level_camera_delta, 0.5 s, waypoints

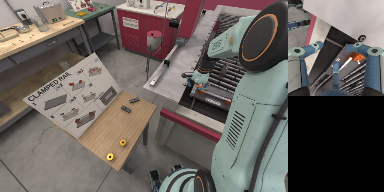R 306 524 460, 3 100 0, 51 -1 86, 59, tips 0 -45 146, 30 17 137, -29 16 135. Base. Head -12 52. Camera 1512, 0 79 62, 100 0 0

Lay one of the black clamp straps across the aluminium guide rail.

R376499471500500502484t500510490i497499496m502499497 B500500500 E500499
